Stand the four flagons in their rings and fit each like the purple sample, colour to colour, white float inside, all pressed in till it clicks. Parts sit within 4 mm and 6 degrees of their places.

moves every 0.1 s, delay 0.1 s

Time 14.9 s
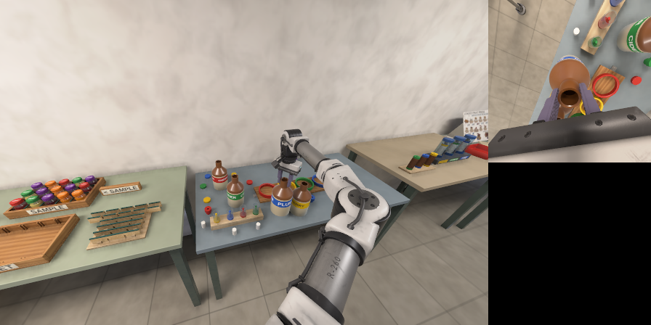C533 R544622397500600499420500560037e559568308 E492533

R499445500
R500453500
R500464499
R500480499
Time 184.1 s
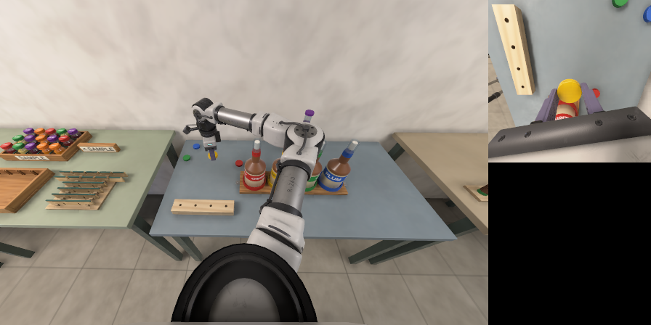C548 R464632381500600501479499598042e536570329 E500548

R538460497
R538460497
R539461498
R540463498
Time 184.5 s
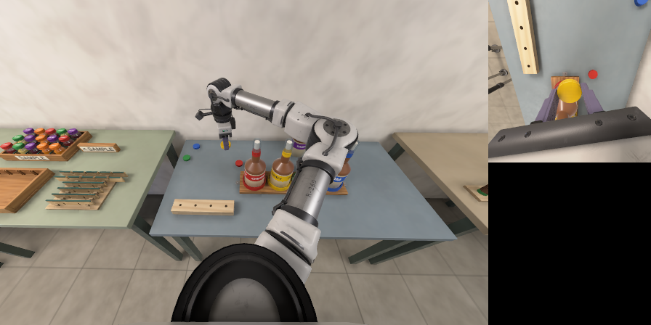C548 R480615380500600501479499598042e548562321 E500548

R542466497
R545470496
R548475496
R551481495
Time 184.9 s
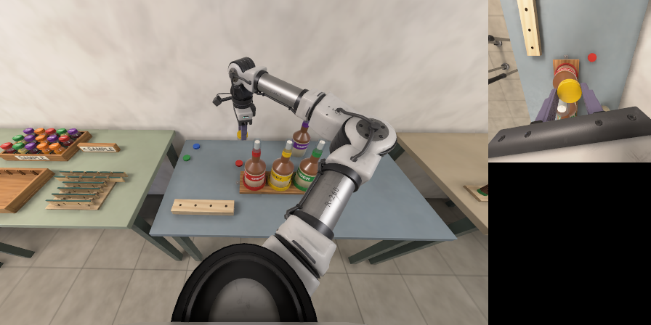C548 R499601379500600500479500598042e557555312 E500548

R553488495
R555495494
R555501494
R554506494
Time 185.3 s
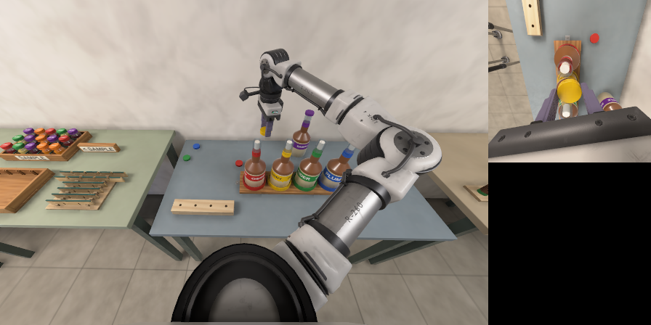C548 R521597376500600500479500598042e567554301 E500548

R551510494
R541512495
R529511496
R514507498
